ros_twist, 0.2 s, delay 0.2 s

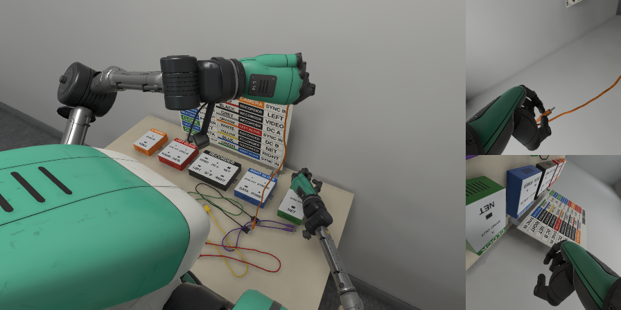R 654 -135 188, 98 -12 -17, 12 99 1, 11, tips 18 29 106, 18 66 108, 6 44 74, -10 40 66, -21 39 60. L 419 -86 674, 98 2 -19, -2 100 1, 0, tips 18 -35 106, 19 -55 108, 7 -45 63, -10 -43 56, -22 -42 50. Base. Camera -21 -220 917, 61 37 -70, 51 -86 -1

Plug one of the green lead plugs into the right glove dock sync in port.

right_twist: {linear: {x: 0.000, y: 0.000, z: 0.000}, angular: {x: 0.00, y: 0.00, z: 0.00}}
right_gripper: {position: 0.011}
right_thumb: {thumb_x: 0.000, thumb_y: 0.000, thumb_z: 0.000}
right_index: {index_x: 0.000, index_y: 0.000, index_z: 0.000}
right_middle: {middle_x: 0.000, middle_y: 0.000, middle_z: 0.000}
right_ring: {ring_x: 0.000, ring_y: 0.000, ring_z: 0.000}
right_little: {little_x: 0.000, little_y: 0.000, little_z: 0.000}
left_twist: {linear: {x: -0.002, y: 0.125, z: -0.010}, angular: {x: 0.00, y: 0.00, z: -0.28}}
left_gripper: {position: 0.000}
left_thumb: {thumb_x: 0.000, thumb_y: 0.000, thumb_z: 0.000}
left_index: {index_x: 0.000, index_y: 0.000, index_z: 0.000}
left_middle: {middle_x: 0.000, middle_y: 0.000, middle_z: 0.000}
left_ring: {ring_x: 0.000, ring_y: 0.000, ring_z: 0.000}
left_little: {little_x: 0.000, little_y: 0.000, little_z: 0.000}
cmd_vel: {linear: {x: 0.000, y: 0.000}, angular: {z: 0.00}}
